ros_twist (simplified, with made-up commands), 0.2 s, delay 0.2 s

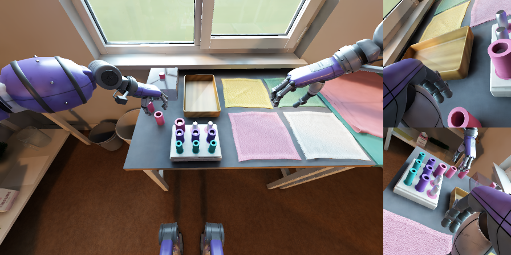R 486 -311 199, 0 0 -100, 20 98 0, 46, tips 15 17 125, 23 77 126, 6 77 125, -10 40 66. L 559 149 89, 0 0 -100, -58 81 0, 53, tips 15 -13 124, 24 -81 126, 6 -81 125, -10 -41 66. Base. Head 0 55. Camera 181 0 494, 57 0 -82, 0 -100 0

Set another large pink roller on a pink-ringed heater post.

right_twist: {linear: {x: 0.000, y: 0.000, z: 0.000}, angular: {x: 0.00, y: 0.00, z: 0.00}}
right_gripper: {position: 0.045}
right_thumb: {thumb_x: 0.000, thumb_y: 0.000, thumb_z: 0.000}
right_index: {index_x: 0.000, index_y: 0.000, index_z: 0.000}
right_middle: {middle_x: 0.000, middle_y: 0.000, middle_z: 0.000}
right_ring: {ring_x: 0.000, ring_y: 0.000, ring_z: 0.000}
left_twist: {linear: {x: -0.002, y: -0.001, z: -0.061}, angular: {x: 0.00, y: 0.00, z: 0.00}}
left_gripper: {position: 0.053}
left_thumb: {thumb_x: 0.000, thumb_y: 0.000, thumb_z: 0.000}
left_index: {index_x: 0.000, index_y: 0.000, index_z: 0.000}
left_middle: {middle_x: 0.000, middle_y: 0.000, middle_z: 0.000}
left_ring: {ring_x: 0.000, ring_y: 0.000, ring_z: 0.000}
cmd_vel: {linear: {x: 0.000, y: 0.000}, angular: {z: 0.00}}
head: {pan: 0.00, tilt: 0.00}
